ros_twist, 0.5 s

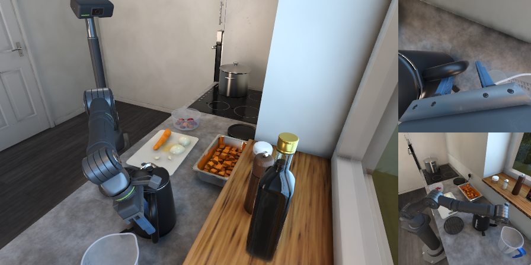R 787 88 148, 10 42 -90, 99 -16 4, 52. Camera 1268 35 715, -80 32 -51, 35 94 3

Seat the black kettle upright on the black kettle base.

twist: {linear: {x: 0.005, y: 0.024, z: -0.054}, angular: {x: 0.00, y: -0.01, z: 0.00}}
gripper: {position: 0.052}
